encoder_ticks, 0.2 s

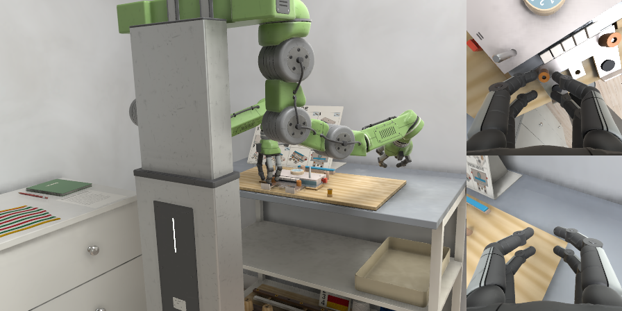R joints 26 -1 57 44 67 -85 55, 664 -307 99, 66 39 -64, 50 -86 0, 31, tips 18 -24 146, 18 23 147, -18 23 146, -18 -23 146. L joints -20 -34 88 49 46 -128 124, 429 73 47, 0 0 -100, -52 -85 0, 22, tips 18 19 147, 18 -19 147, -18 -19 146, -18 19 147. Torso joints 692. Base. Camera -973 -782 485, 79 58 -21, 58 -81 -5
2348,2036,2696,2544,2813,1079,2670,31,18,-24,146,18,23,147,-18,23,146,-18,-23,146,1826,1659,3049,2600,2572,590,3456,22,18,19,147,18,-19,147,-18,-19,146,-18,19,147,692,0,0,2048

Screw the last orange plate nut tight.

2348,2036,2696,2544,2814,1079,2670,31,18,-24,146,18,23,147,-18,24,146,-18,-23,146,1824,1651,3060,2593,2568,596,3504,23,19,19,147,18,-19,147,-18,-19,146,-18,19,147,692,0,0,2048
